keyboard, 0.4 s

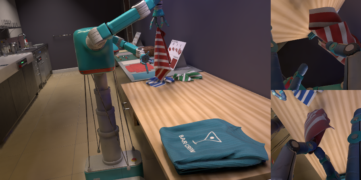R 165 92 1818, -1 100 1, 50 1 -87, 0, tips 0 -8 120, 83 0 119, 0 4 118, -75 0 122. L 69 368 1953, 29 31 -91, 95 1 31, 50, tips 0 32 123, 94 0 111, 0 -32 123, -93 0 112. Base. Camera 1357, -3 29 96, 99 11 0

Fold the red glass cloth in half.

L> d6 r2 s47 x6 thumb 0 -4 -1 index -1 0 1 middle 0 5 -1 ring 1 0 1
